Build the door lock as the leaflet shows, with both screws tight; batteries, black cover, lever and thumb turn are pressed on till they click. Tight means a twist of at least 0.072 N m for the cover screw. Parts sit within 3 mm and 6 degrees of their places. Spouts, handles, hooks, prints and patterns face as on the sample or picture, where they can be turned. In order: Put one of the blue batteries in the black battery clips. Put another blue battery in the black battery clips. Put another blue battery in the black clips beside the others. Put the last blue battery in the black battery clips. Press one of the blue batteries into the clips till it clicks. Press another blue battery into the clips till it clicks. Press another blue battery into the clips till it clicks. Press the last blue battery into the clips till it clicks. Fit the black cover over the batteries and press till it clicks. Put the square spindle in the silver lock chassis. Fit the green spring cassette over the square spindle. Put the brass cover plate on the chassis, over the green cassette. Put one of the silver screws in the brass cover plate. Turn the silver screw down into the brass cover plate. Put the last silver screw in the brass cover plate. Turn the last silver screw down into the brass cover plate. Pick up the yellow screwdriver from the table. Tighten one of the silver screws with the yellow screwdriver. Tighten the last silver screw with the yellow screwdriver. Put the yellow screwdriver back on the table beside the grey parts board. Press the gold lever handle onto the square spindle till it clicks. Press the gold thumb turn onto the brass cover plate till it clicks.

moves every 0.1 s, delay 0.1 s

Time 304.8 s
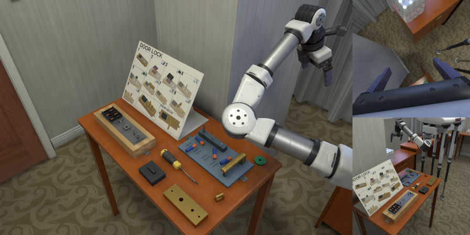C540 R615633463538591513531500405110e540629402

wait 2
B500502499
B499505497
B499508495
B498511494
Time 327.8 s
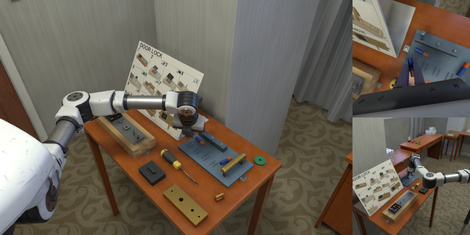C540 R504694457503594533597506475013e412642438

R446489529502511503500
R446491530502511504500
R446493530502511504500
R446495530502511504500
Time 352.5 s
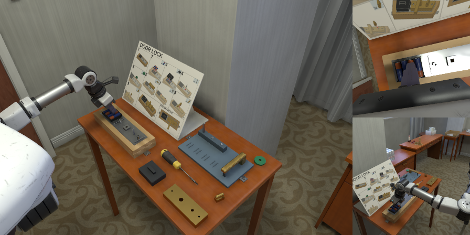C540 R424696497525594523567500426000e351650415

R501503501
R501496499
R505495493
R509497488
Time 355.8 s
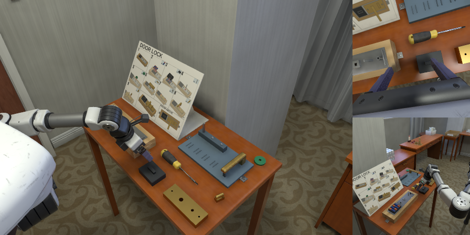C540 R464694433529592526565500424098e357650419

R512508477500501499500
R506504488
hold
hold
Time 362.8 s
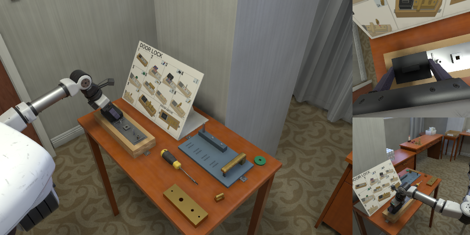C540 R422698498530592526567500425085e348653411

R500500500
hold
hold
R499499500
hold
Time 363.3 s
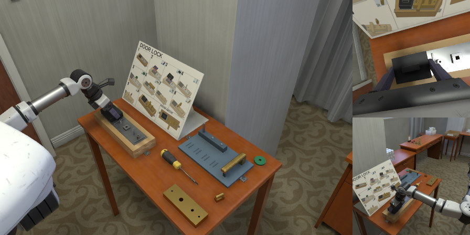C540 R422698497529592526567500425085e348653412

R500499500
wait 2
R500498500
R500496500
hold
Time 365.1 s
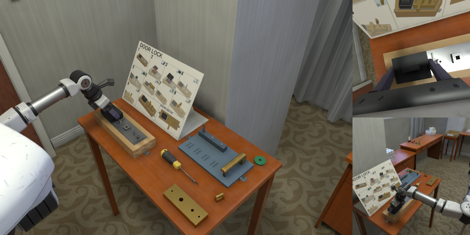C540 R422699497530592526567500425085e348653412

R500503501
R500500500
R500499500
hold
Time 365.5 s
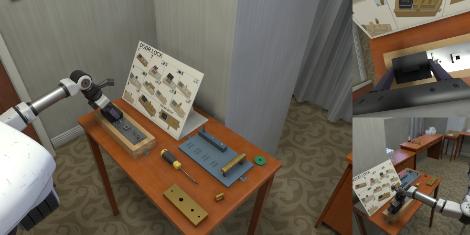C540 R422699497530592526567500425085e348653411

hold
hold
hold
hold
R499499500500500501512
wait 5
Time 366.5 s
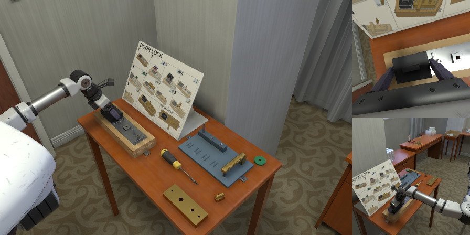C540 R421698498529592526567500425097e348653411

hold
hold
R500492500
R500484500
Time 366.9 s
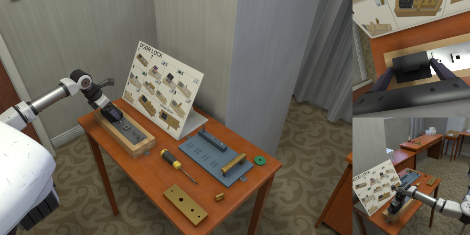C540 R421698497529592526567500425097e348652411

R500481500
R501483499
R500489500
R500496500
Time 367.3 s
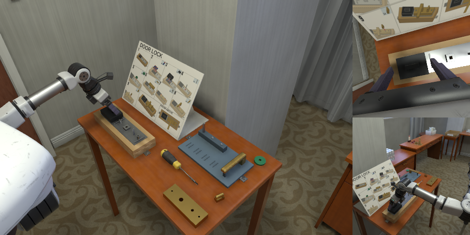C540 R422690497529592526567500425097e348648412

hold
hold
R508498494500500500460
R519494487500500500460
R532491480500500500460e508498507
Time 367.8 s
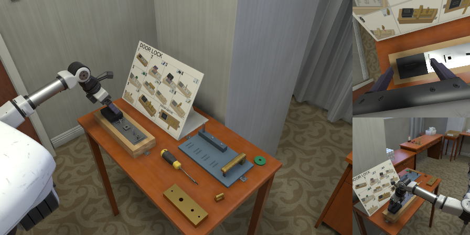C540 R423690497529592526567500425097e348648412

R543489476500500499500
R552489474500500499460
R556490474500500499460
R558492475501500499462
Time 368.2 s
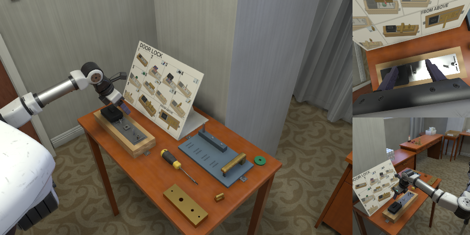C540 R441685488529592526567500426064e353646417

R559494477
R560495479
R561495480500500499500
R561497482501500499500
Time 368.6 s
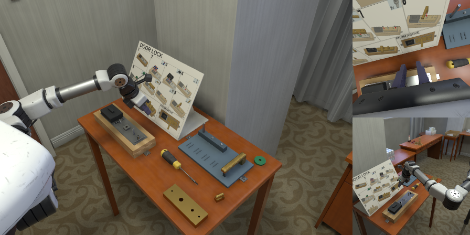C540 R467682478530591527567500426026e367642426

R562498483501500499500
R562499485501500499500
R562501487501500498500
R559503491
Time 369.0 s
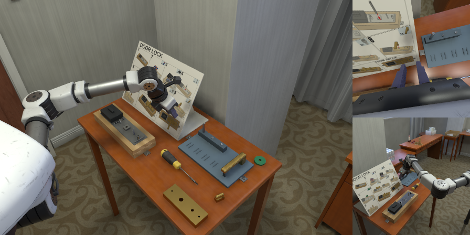C540 R494681472531591528567500426026e388638435

R555504494
R543504497501500499500e539503501
R529504499e525505501
R514502501
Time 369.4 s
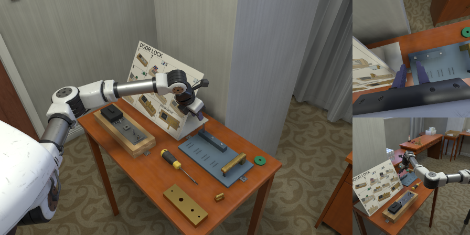C540 R518683469532590529567500426026e410638438

hold
hold
R499500500
R500501500
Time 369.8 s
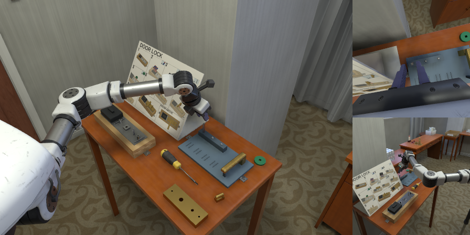C540 R521683469532590530567500426026e413639438

R502509502
R504518504
R504524503
R503525502
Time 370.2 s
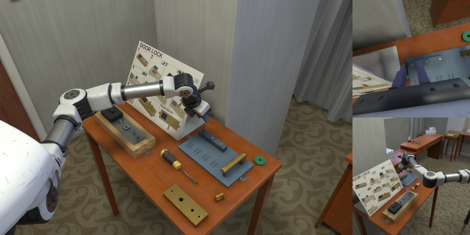C540 R522687470532590530567500426026e414641438

R501521501
R500515500
R500507500
R500502500
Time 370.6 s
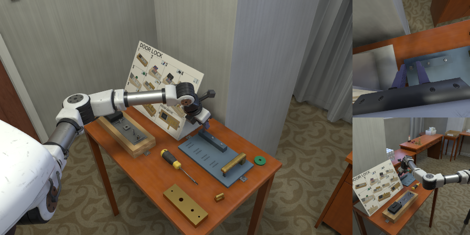C540 R523696471532590530567500426026e414645437

hold
hold
R500500500500500500474
hold
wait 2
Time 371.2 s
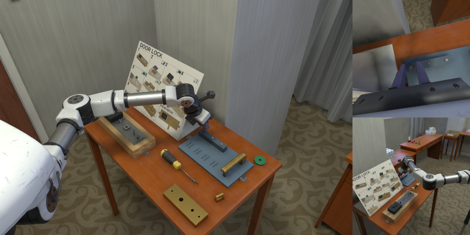C540 R523697471532590530567500426022e414646437

hold
hold
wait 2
R500491500
R498481499
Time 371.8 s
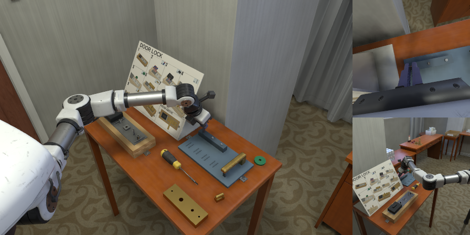C540 R523697471532590530567500426007e414646437

R490476497
R479476495
R463477493
R452479493
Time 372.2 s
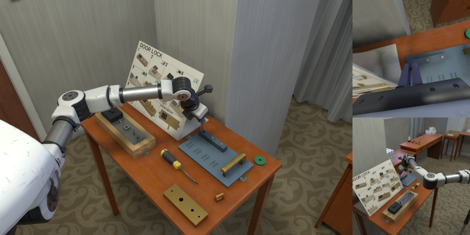C540 R519688470533590530567500426007e410641438

R445484495
R442487498
R441490501
R441493503
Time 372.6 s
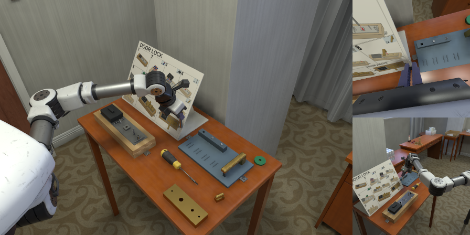C540 R496680467533589530567500426007e388638435

R441496505e448506480
R441498508e451509478
R442501510
R444503512
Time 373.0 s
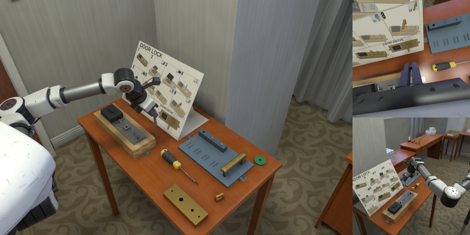C540 R470677468533589530567500426007e365641425

R449507514
R455510516
R466510514
R478507510
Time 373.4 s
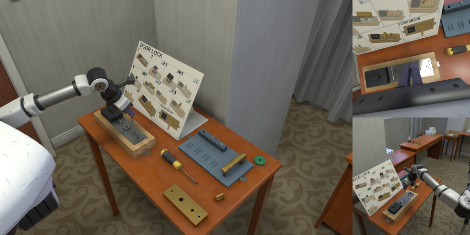C540 R448680473533590530567500426007e350645414

R489504505
hold
hold
hold
